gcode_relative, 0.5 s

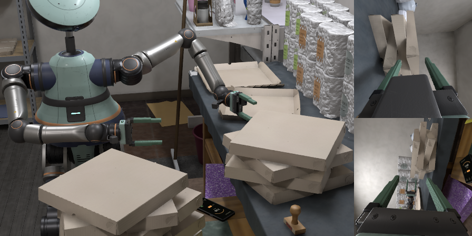R 425 307 149, 14 99 0, 1 0 -100, 76. L 291 691 140, 93 36 -1, 1 0 100, 66. Camera 2247 164 979, -91 11 -39, 13 99 -3

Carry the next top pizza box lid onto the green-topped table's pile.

T2 G91 G1 X48.4 Y23.5 Z0.4
